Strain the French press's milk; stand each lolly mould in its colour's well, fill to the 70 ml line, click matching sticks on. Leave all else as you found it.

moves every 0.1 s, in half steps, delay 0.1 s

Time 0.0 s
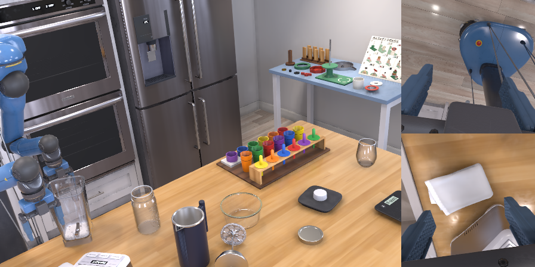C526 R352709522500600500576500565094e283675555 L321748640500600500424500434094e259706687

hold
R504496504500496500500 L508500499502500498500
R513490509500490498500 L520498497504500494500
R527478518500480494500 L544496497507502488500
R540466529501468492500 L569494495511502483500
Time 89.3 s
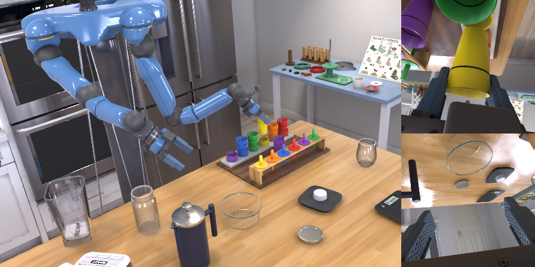C526 R466692584573567487528488595094e370647652 L553725718557579522464500593051e445706713

L498504502
hold
hold
L500508500
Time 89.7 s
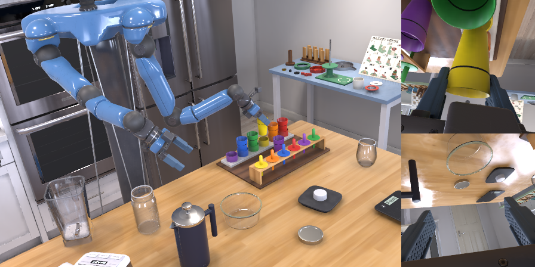C526 R466692584573567487528488595094e370647652 L553726719557579522464500593051e444706713

L498520498502500500500
L496536498
L496546498
L498544498
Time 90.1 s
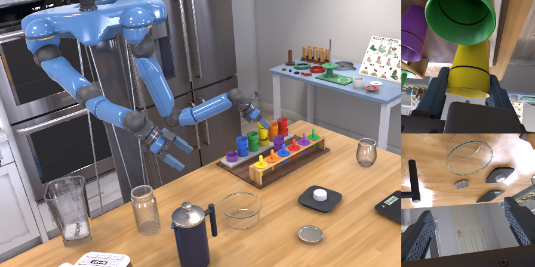C526 R466692584573567487528488595094e370647652 L553732718557579523463500593051e443706713

L498538500
L498526500
L498514500500498502517
hold
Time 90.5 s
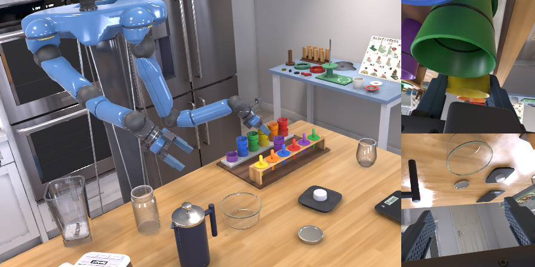C526 R466692584573567487528488595094e370647652 L553739718558578523463500593051e440707714

L496500500500500502500
hold
L498498502
hold
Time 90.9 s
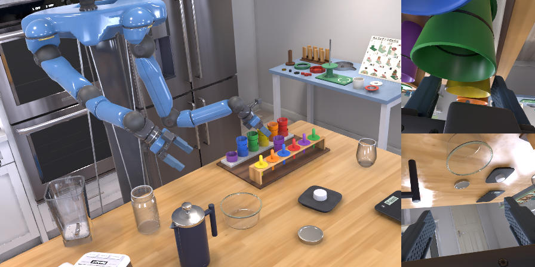C526 R466692584573567487528488595094e370647652 L552739718557579523463499593068e440707714

hold
hold
L500486500
L500470498
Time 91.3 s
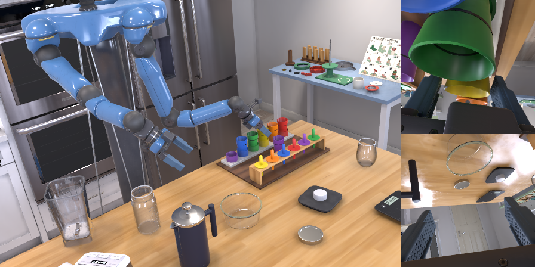C526 R466692584573567487528488595094e370647652 L552739718557579523463499593068e441707714

L504454494
L511444487498500500500
L526456468
L544476447
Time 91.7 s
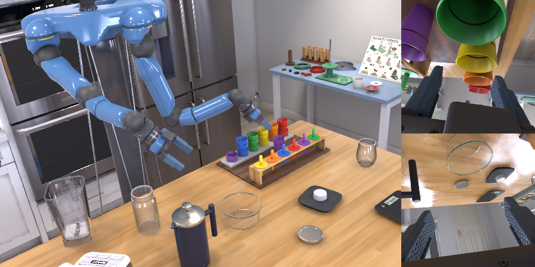C526 R465692584573567487528488595094e370647652 L554729716557579523463500593068e444706713

L557496432
L561508428
L548508443
L529504464
